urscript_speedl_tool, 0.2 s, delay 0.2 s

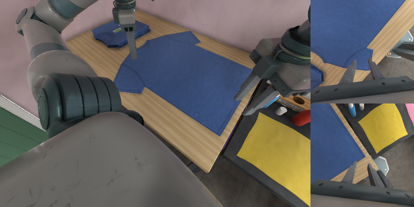R 261 322 217, 0 100 0, 12 0 -99, 41. L -91 336 487, 1 100 0, 12 0 -99, 46. Base. Head 53 56. Camera 520, 0 83 56, 100 0 0

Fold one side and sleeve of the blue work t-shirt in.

speedl(in_tool([0.001, -0.004, 0.103, -0.02, 0.00, 0.57]), a=5) # right
rq_move(172) # right
speedl(in_tool([-0.086, 0.035, 0.088, 0.00, 0.02, 0.59]), a=5) # left
rq_move(163) # left
set_base([0.000, 0.000, 0.00])
set_head([0.00, 0.00])
